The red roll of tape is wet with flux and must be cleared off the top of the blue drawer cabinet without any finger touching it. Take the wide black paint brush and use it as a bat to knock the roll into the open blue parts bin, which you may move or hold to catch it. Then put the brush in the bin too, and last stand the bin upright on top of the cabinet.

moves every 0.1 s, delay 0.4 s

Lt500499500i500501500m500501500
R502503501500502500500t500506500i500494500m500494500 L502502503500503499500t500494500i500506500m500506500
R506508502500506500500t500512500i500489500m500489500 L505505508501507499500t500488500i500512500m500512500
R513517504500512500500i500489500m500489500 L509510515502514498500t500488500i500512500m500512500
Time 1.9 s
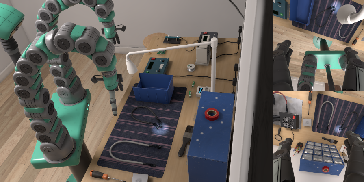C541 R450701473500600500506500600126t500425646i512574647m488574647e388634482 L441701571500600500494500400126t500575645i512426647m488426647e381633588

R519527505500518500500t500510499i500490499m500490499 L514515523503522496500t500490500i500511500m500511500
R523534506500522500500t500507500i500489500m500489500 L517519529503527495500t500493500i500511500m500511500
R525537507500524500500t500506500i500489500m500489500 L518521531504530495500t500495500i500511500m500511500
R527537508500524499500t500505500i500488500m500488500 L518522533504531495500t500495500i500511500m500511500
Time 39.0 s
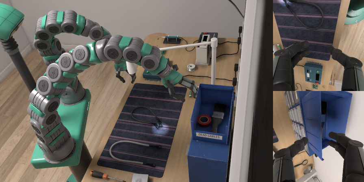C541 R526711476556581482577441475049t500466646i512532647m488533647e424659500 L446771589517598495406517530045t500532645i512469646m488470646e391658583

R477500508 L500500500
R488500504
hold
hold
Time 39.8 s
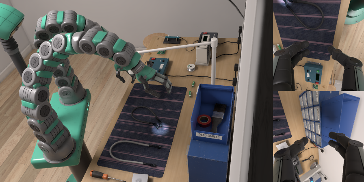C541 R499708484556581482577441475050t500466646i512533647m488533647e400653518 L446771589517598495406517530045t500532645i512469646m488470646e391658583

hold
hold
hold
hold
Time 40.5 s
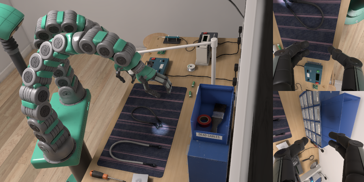C541 R499708484556581482577441475050t500466646i512533647m488533647e400653518 L446771589517598495406517530045t500532645i512469646m488470646e391658583

done
